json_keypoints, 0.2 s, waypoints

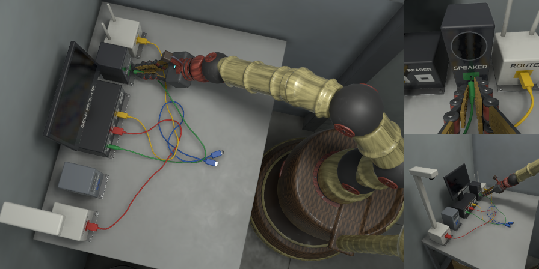R 713 -83 62, 78 9 -61, 11 -99 -1, 10. Camera 393 318 1491, 6 -19 -98, -94 -33 0
{"arm": {"points": [618.6, -94.5, 135.3, 711.0, -68.8, 61.7, 714.3, -98.2, 61.6]}}

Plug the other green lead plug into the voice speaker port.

{"arm": {"points": [623.4, -93.9, 134.9, 717.2, -72.6, 62.3, 719.5, -92.9, 62.2]}}
